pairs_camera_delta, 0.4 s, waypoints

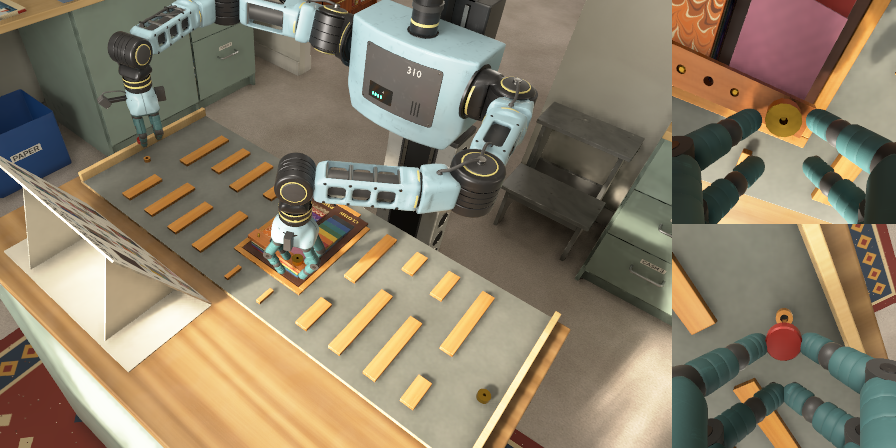R -448 -212 1264, -7 70 71, -44 -66 61, 18, tips 18 -17 131, 19 17 131, -19 6 127, -19 -6 127. L -81 79 1033, -6 70 71, 97 22 -13, 28, tips 19 22 131, 19 -22 131, -19 -22 131, -19 21 131. Base. Camera 862, 6 -70 -71

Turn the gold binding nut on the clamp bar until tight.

R: position x=+0 y=+0 z=+0 grip=-15 thumb thumb_x=+0 thumb_y=+10 thumb_z=-3 index index_x=+0 index_y=-17 index_z=-7 middle middle_x=+0 middle_y=-5 middle_z=-2 ring ring_x=+0 ring_y=+5 ring_z=-2 | L: position x=+1 y=+1 z=+0 rotation rx=+0.0 ry=-0.2 rz=-0.2 grip=-8 thumb thumb_x=+0 thumb_y=-4 thumb_z=+0 index index_x=+0 index_y=+4 index_z=+0 middle middle_x=+0 middle_y=+4 middle_z=+0 ring ring_x=+0 ring_y=-4 ring_z=+0 | base forward=+0 left=+0 turn_left=+0.0
